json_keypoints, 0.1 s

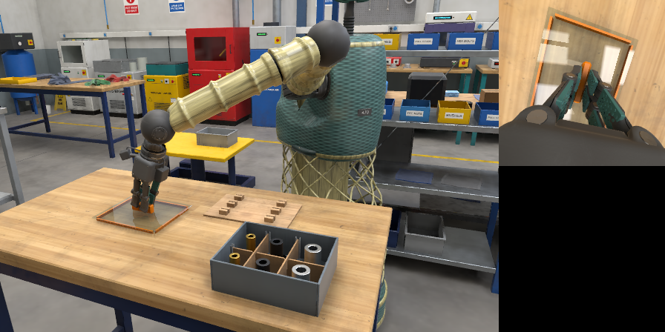R 458 -867 922, -23 -25 -94, -73 69 0, 14. Base. Camera 1485 -887 1362, -90 29 -33, 31 95 -2
{"arm": {"points": [486.4, -837.3, 1035.0, 470.6, -878.7, 922.1, 446.1, -855.6, 922.1]}, "base": [0.0, 0.0, 0.000]}

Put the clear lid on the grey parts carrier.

{"arm": {"points": [486.7, -837.6, 1065.5, 466.3, -874.5, 952.7, 451.4, -860.6, 952.6]}}
